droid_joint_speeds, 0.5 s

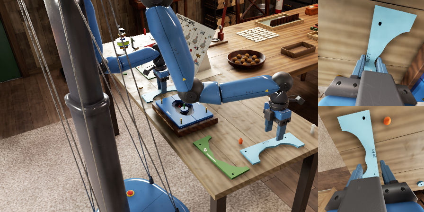R joints 49 9 90 0 -99 155, 351 -526 58, 0 0 -100, 41 91 0, 54. L joints -17 -5 98 0 -93 -6, 394 120 14, 0 0 -100, -39 -92 0, 35. Torso joints 777. Base. Camera -600 -900 830, 57 61 -54, 69 -72 -8

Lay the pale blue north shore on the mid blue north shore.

[0.00, 0.00, 0.00, 0.00, 0.00, 0.00, 0.43, 0.00, 0.00, 0.05, 0.00, -0.05, 0.00, 1.00, 0.000, 0.000, 0.000, 0.000]
